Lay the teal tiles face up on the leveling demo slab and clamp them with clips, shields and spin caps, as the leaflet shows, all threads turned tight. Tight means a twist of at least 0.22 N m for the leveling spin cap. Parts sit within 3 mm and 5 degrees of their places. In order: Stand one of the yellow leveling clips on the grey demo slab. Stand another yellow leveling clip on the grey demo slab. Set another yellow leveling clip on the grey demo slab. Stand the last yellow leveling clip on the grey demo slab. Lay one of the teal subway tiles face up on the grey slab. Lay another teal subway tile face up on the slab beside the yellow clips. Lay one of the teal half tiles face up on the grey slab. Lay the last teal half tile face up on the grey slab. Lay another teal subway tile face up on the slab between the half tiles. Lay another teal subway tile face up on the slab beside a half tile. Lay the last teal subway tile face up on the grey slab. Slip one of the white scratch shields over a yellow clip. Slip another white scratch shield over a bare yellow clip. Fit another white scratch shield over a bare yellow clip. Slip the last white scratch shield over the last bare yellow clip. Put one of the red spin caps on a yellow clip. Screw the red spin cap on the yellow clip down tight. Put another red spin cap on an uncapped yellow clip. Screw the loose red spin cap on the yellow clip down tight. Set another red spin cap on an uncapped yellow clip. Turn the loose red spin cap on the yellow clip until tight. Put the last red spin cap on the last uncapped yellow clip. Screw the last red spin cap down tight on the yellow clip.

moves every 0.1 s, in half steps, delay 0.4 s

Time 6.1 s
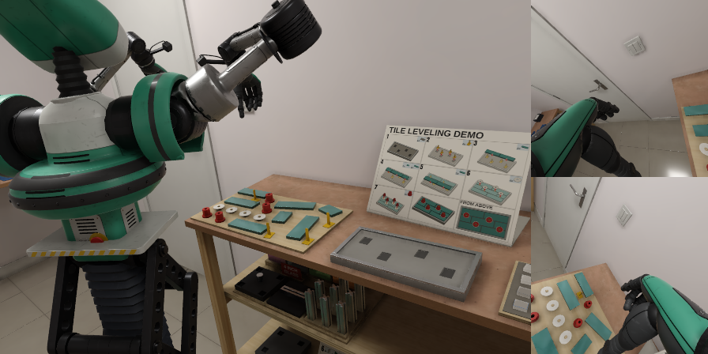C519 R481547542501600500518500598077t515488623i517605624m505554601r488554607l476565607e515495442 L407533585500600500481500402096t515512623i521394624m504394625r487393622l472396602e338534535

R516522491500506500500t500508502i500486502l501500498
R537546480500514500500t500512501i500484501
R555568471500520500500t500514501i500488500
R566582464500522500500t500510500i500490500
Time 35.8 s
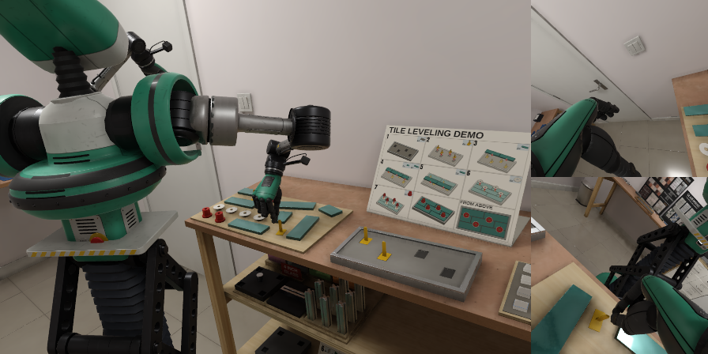C519 R492628507500600500448500415000t515540625i517550625m506544572r490540563l479539557e521550457 L408533585500600500481500402096t515512623i521394624m504394625r487393622l472396602e338534535

R500496498
R500482498t500501499i500499500r500499500l501500500
R500468500t500494499i499506500m500499502r500500502l500500502
R500474500t500489500i499510500m500500504r500500502l501499503
Rm500500504r500500502
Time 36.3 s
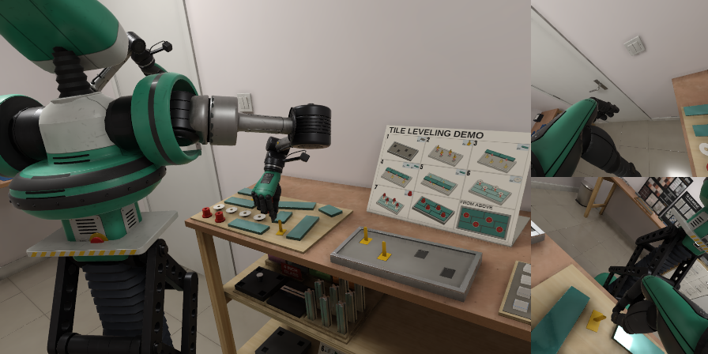C519 R492626507500600500448500415000t515541625i517552626m506544571r490541563l478540557e521549457 L408533585500600500481500402096t515512623i521394624m504394625r487393622l472396602e338534535

Rr500500502l500500501
Rt500498500l500500501
hold
hold
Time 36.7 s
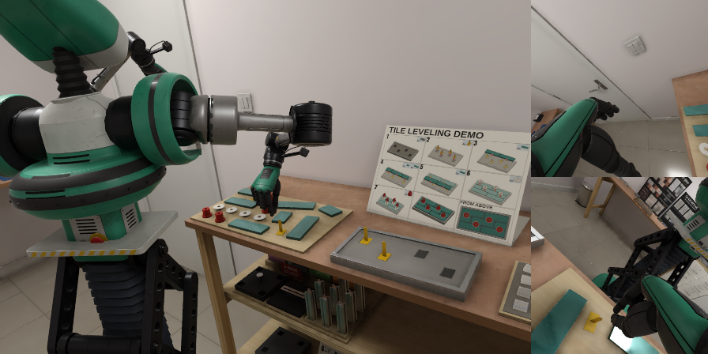C519 R492622507500600500448500415000t515537624i516556626m506543572r490541564l479540558e522548456 L407533585500600500481500402096t515512623i521394624m504394625r487393622l472396602e338534535

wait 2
R513512502500498498500
R521524504500496498500
R519534502t500501500
R506538501
R502536500
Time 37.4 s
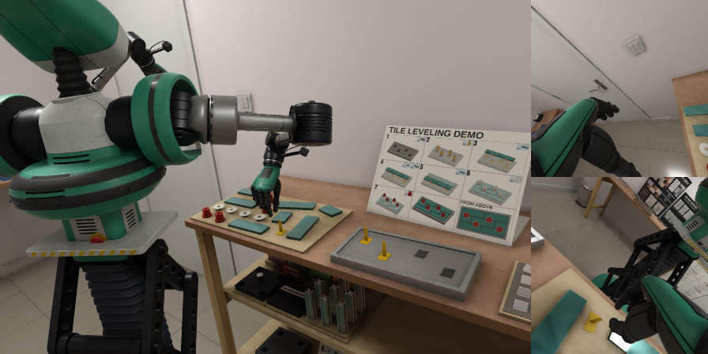C519 R492622507500600500448500415007t515531624i516562626m506544574r490541566l479539560e522548456 L407533585500600500481500402096t515512623i521394624m504394625r487393622l472396602e338534535

R500530500
R498516500
hold
R500500500
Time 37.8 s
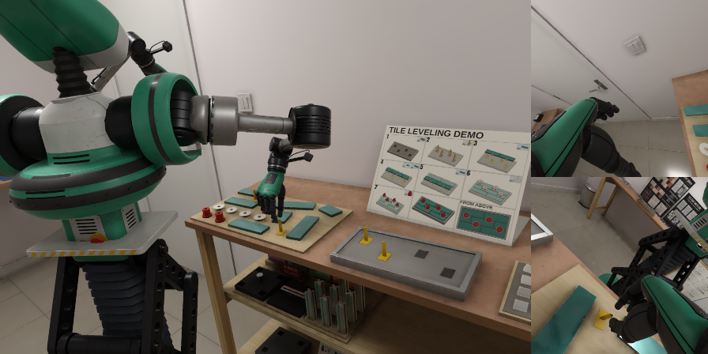C519 R496628507501600500449500414007t515532624i516562626m506544574r490541566l479539560e521550457 L408533585500600500481500402096t515512623i521394624m504394625r487393622l472396602e338534535

Rt500502500i500497500
Rt500504500i500495500
Rt500504500
Rt500504500i500495500
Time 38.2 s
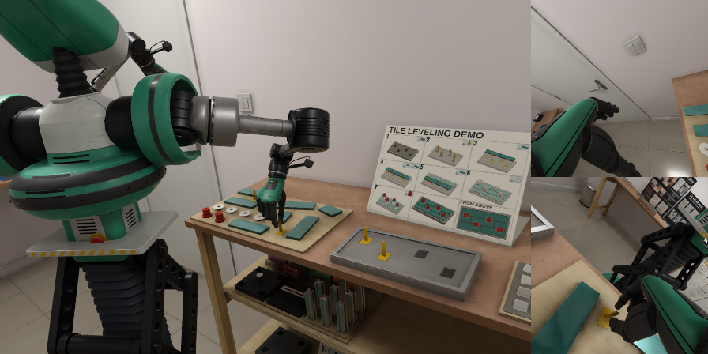C519 R495632507501600500449500414006t515532624i516562626m506544574r490541566l479539560e521551458 L407533585500600500481500402096t515512623i521394624m504394625r487393622l472396602e338534535

Rt500504500i501495500
Rt500504500i501495500
R500498498t500504500i501496499
R500488500t500504500i500497499
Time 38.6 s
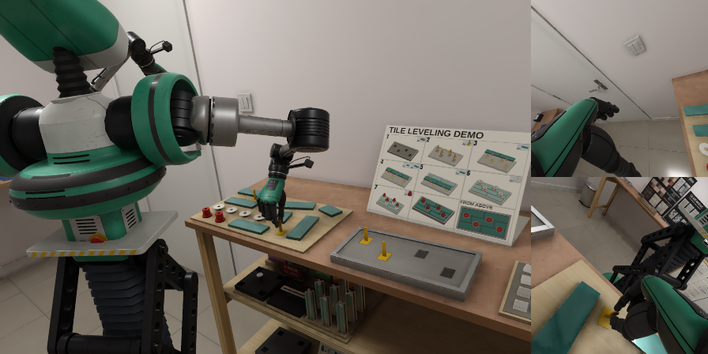C519 R496632508501600500449500414000t515536624i516558626m506544574r490541566l479539560e521551458 L408533585500600500481500402096t515512623i521394624m504394625r487393622l472396602e338534535

R500478500t500503499i500495499
R500472500t501507497i501491497m500500498r500500498l500500498
R500474498t501510496i502486495m500500497r500500497l501500497
R500484500t501511496m500500497
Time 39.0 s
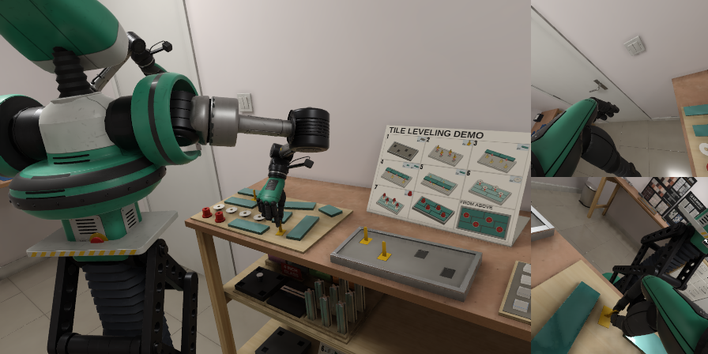C519 R495632507501600500449500414000t515539625i517554626m506544574r490541566l479539560e521551458 L408533585500600500481500402096t515512623i521394624m504394625r487393622l472396602e338534535

Rm500500497r500500497l501501497
Rm500500497r500500497
Rm500500497l500500498
R500494500m500500497r500500497l500500498
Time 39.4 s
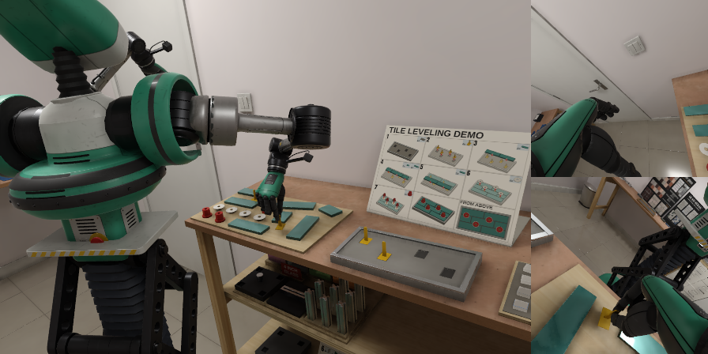C519 R495627507501600500449500414000t515539624i516552626m506544572r490541563l479539558e521550457 L408533585500600500481500402096t515512623i521394624m504394625r487393622l472396602e338534535

R500470500
R502442498500504500500t502512496m500500497r500501497l500501498
R512432489500518498500
R524440479497536496500m500500497l500501498
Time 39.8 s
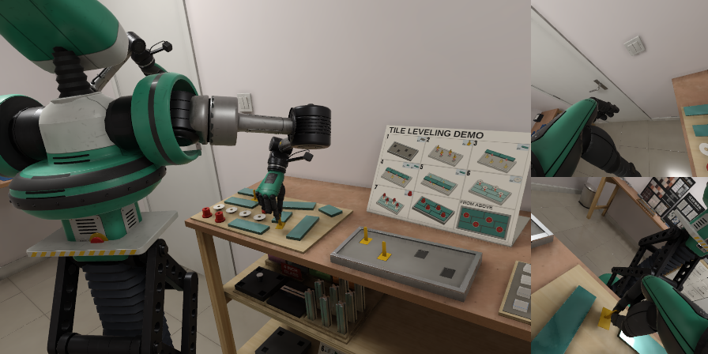C519 R496627507501600500449500414000t515539624i516552626m506544569r490540560l479540555e521549457 L408533585500600500481500402096t515512623i521394624m504394625r487393622l472396602e338534535

R535462471497550496500m500500497r499501498
R540482465497558496500
R542494467497560496500
R541496469499560496500
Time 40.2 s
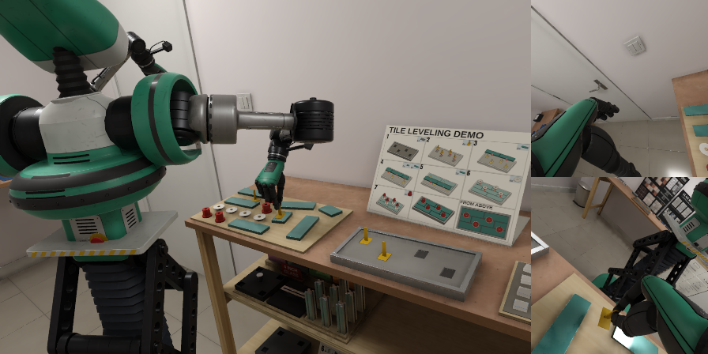C519 R497616506502600500442501418000t515540624i516552626m506544565r490541558l479540553e523546453 L407533585501600500481500402096t515512623i521394624m504394625r487393622l472396602e338534535

R542496473499560494500
R542496477499560494500
R545498483499560496500
R546498487499560494500
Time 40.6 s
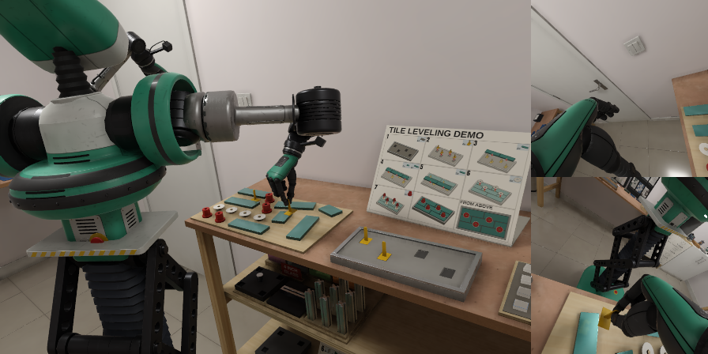C519 R505612500504600497415502447000t515540624i516552626m506544563r490542556l478541551e525538442 L408533585501600500481500402096t515512623i521394624m504394625r487393622l472396602e338534535

R547498491501560494500e494480460
R546500495501558494500
R547500501501558494500
R550500504500560492500
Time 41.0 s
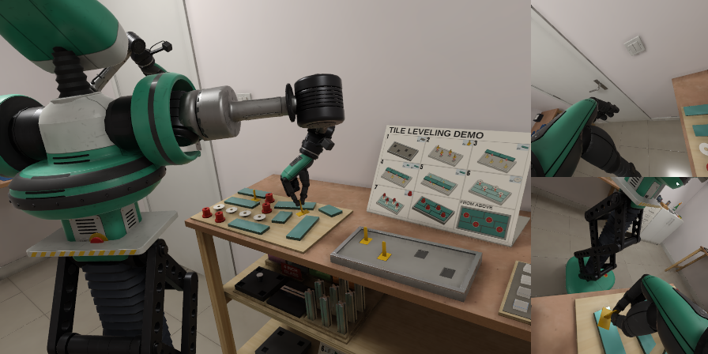C519 R514612495506600494401505488000t515540624i516552626m506544563r490542556l478541551e524531431 L407533585501600500481500402096t515512623i521394624m504394625r487393622l472396602e338534535

R550498506500560492500
R550498506500560492500
R550500506500558492500
R550500504500558492500
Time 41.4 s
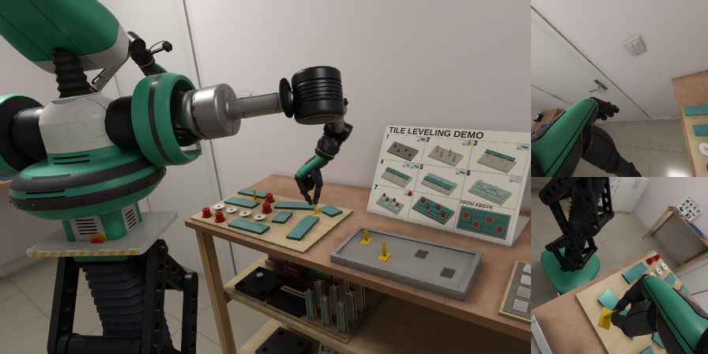C519 R524612494508599491405510529000t515540624i516552626m506544563r490542556l478541551e523528424 L408533585500600500481500402096t515512623i521394624m504394625r487393622l472396602e338534535

R551500500502558491500
R552498496502560491500
R553500491503560493500
R555498487503560495500e490484480
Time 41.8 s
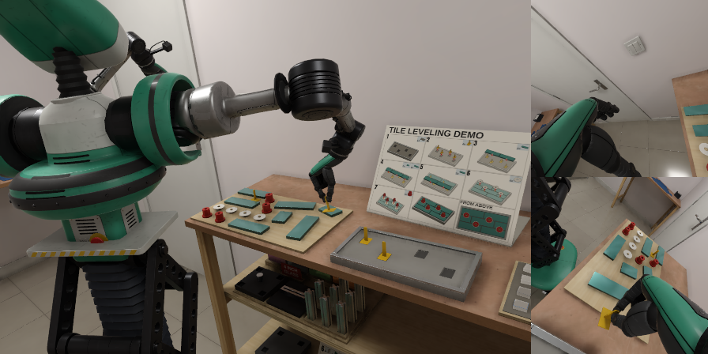C519 R534612495509599487426515565000t515540624i516552626m506544563r490542556l478541551e521524420 L408533585500600500481500402096t515512623i521394624m504394625r487393622l472396602e338534535

R557500478503560495500e489486478
R559500470503560495500
R561500457505558497500
R562502443508558500500
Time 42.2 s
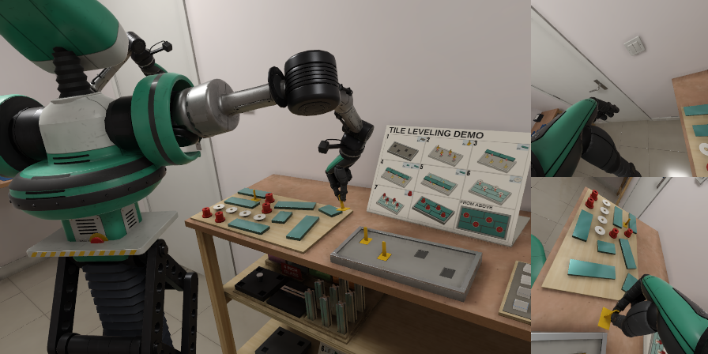C519 R545612494508599485460517590000t515540624i516552626m506544563r490542556l478541551e520521417 L408533585500600500481500402096t515512623i521394624m504394625r487393622l472396602e338534535

R567502425511558502500
R570502411513558502500
R573500404513558504500e475498456
R570502402513558504500e478506460
